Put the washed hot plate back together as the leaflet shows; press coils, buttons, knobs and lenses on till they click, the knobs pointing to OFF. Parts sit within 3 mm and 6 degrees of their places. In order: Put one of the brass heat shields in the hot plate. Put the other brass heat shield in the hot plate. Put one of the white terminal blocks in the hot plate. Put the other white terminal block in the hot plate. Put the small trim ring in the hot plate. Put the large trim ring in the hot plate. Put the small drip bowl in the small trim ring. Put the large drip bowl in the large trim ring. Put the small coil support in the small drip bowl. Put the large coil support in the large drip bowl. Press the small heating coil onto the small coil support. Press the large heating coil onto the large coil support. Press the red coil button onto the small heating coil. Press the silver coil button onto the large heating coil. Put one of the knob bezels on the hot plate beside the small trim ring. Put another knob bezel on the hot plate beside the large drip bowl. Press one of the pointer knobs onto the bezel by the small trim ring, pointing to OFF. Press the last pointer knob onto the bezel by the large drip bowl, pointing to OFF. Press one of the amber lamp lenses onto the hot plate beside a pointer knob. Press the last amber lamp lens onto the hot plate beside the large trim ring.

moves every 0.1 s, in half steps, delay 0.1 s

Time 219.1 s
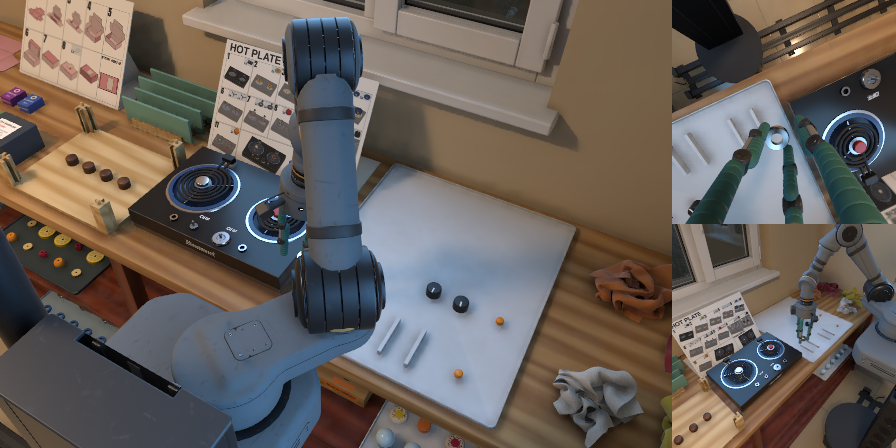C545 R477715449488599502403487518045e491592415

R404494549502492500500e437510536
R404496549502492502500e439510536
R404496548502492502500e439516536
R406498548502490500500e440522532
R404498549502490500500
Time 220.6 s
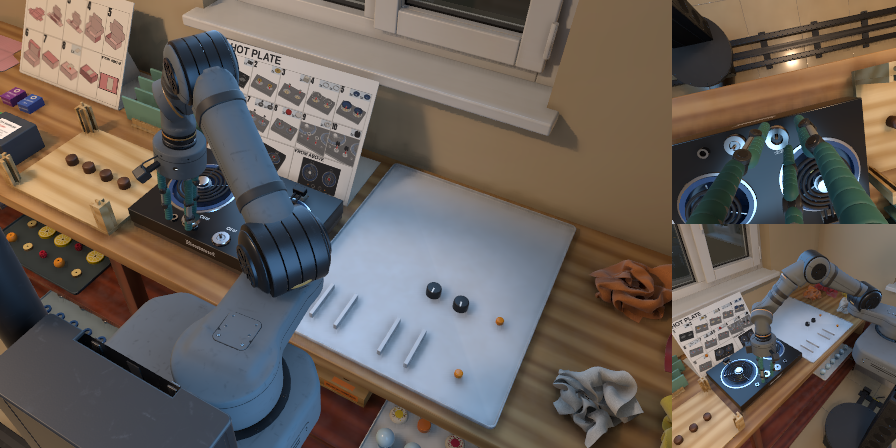C545 R419721479487599500401487500045e451611440

hold
hold
hold
hold
R500500500
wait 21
R500502500
R502506502
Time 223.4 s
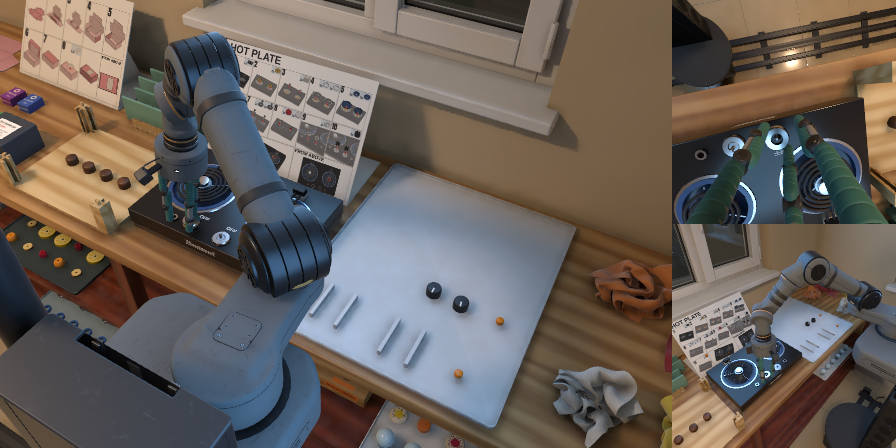C545 R419722479487599500401487500045e451611440

R502508502
R502510502
R502510502
R502508500
R500508500
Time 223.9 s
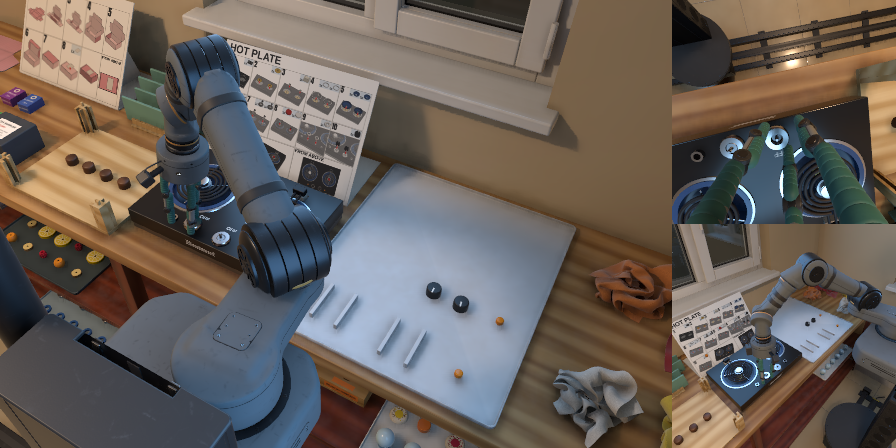C545 R420725480487599500401487500045e451613441

R500510500
R500510500
R500508500
R500506500
hold
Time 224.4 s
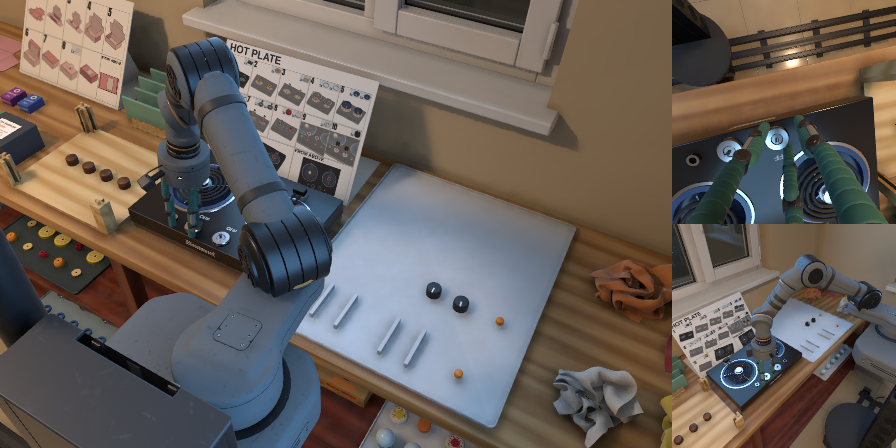C545 R420727480487599500401487500045e451614441

hold
R500502500
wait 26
R500502500500500500514
R500502500500500500513
R500500500
hold
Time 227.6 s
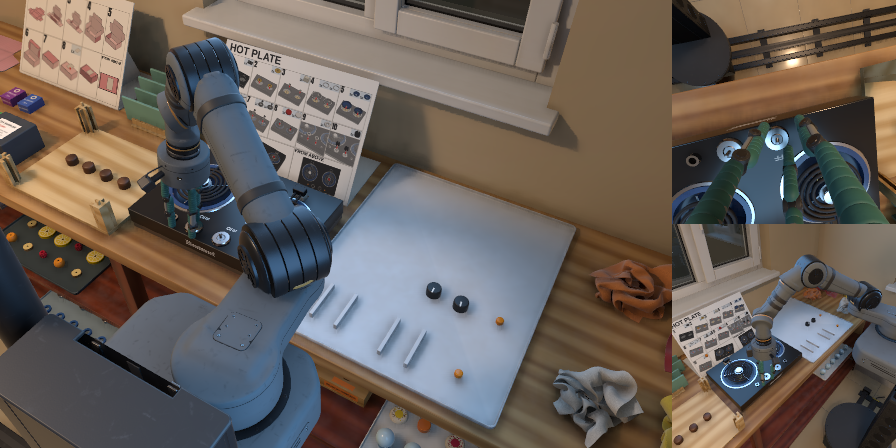C545 R420727480487599500401487500053e450614441

hold
hold
hold
hold
R500480500
R504462499500504500488
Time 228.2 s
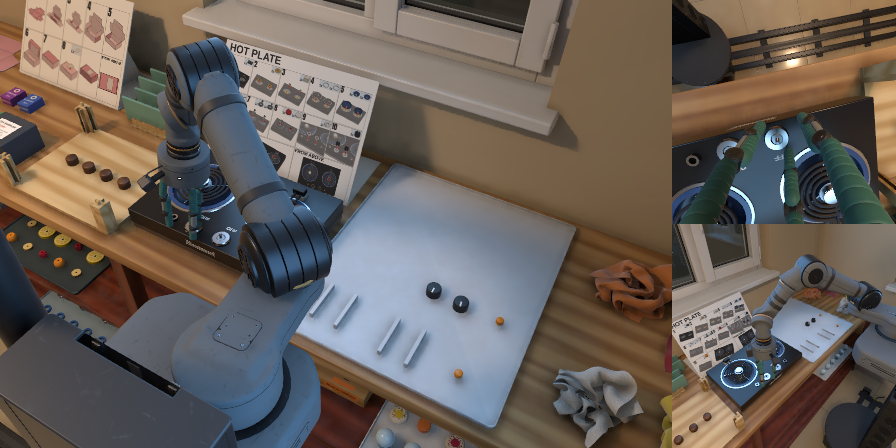C545 R420725480487599500401487500058e451613441

R528460492498514500500
R554470485496524499500
R575480481496530497500
R586490477495534497500
R589496476495534497500
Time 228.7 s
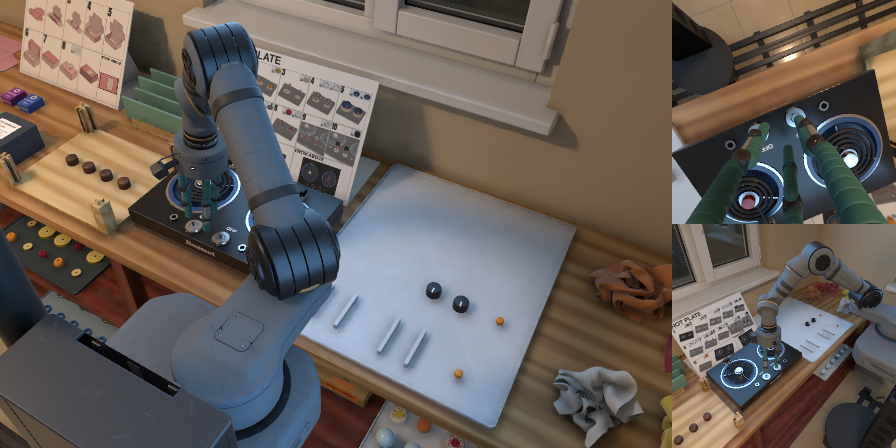C545 R435718476488599501403488523046e462604436

R588498478495534497500
R590500478495536497500
R591502476495536497500
R591504476496536497500
R591504476496534497500
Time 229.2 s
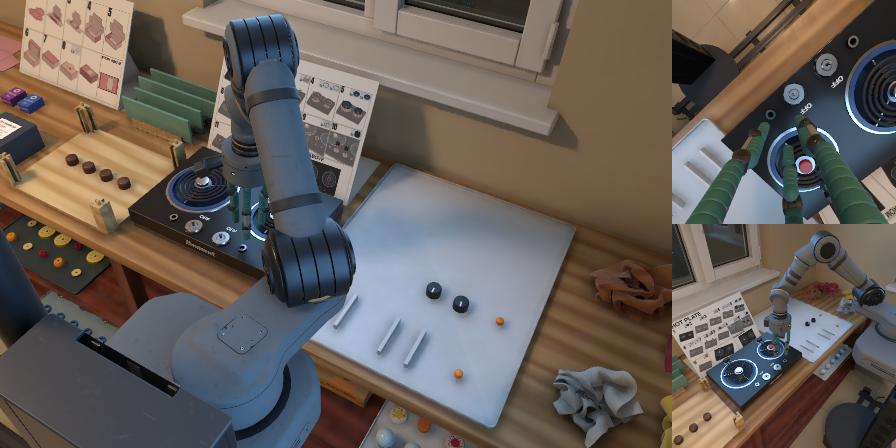C545 R460718469490600501416491554046e477600431

R591504476495534497500
R591506476495536495500
R588506478497534495500
R588506478496534497500
R591508476496536497500
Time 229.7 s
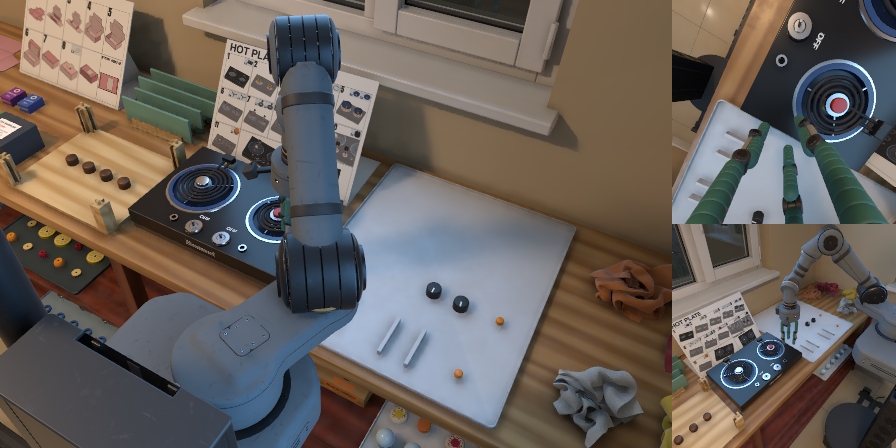C545 R484720462493600500438495578046e491598428

R591510476496536497500
R588510478499534496500
R589510476499534496500
R589510476499534496500
R590510478496536497500
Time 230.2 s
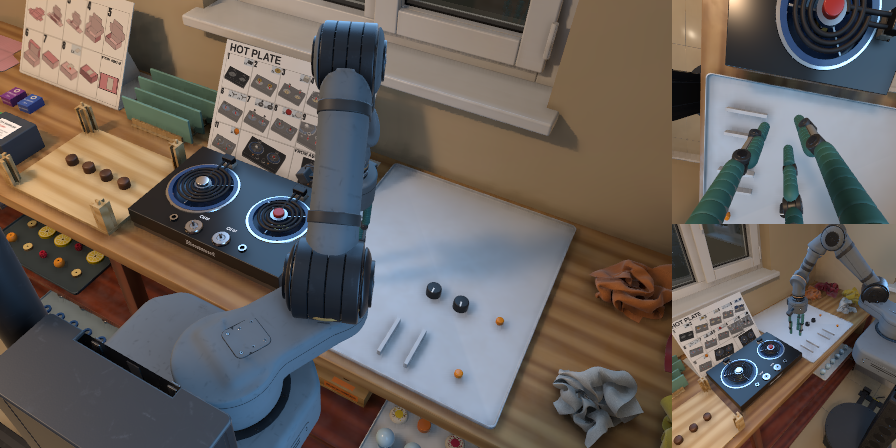C545 R509722456495600501467498594046e506598424

R590510478496536497500e557514481
R590512478499536496500
R589514476499534496500
R588514478499534496500
R588518478499534496500
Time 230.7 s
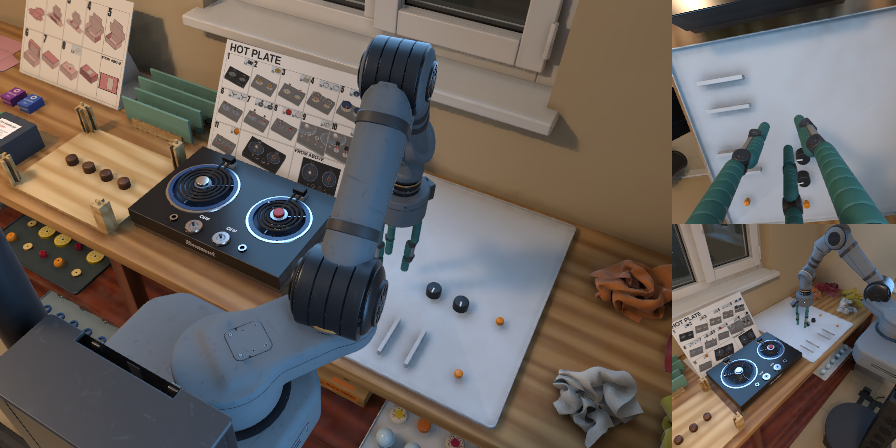C545 R533726449497600500501500600046e522603420

R582518478501532496500
R570516480501528496500
R552514486500522498500
R532512492500514498500
R519510496500508498500
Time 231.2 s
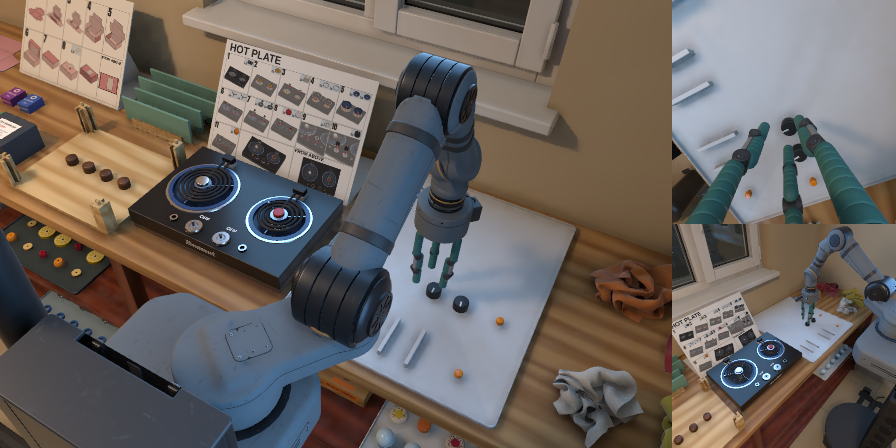C545 R549730445499600500523500597046e531606417

R511508498500506498500
R506506499
R502504500
hold
hold
